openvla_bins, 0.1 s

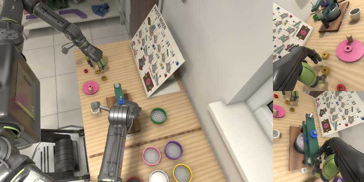R -44 117 841, -8 60 79, 35 -73 59, 9, tips 18 29 107, 18 62 108, 6 45 65, -10 42 58, -22 41 52. L -227 -135 1097, 1 54 84, -90 -35 24, 42, tips 15 -18 124, 24 -76 125, 6 -76 125, -10 -40 66, -22 -39 60. Base. Camera 916, 2 -53 -85

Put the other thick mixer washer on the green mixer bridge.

128 128 129 128 128 128 0 128 128 128 128 128 128 128 128 128 128 128 128 128 128 128 128 128 128 128 128 128 115 128 128 128 128 128 128 128 128 128 128 128 128 128 128 128 128 128 128
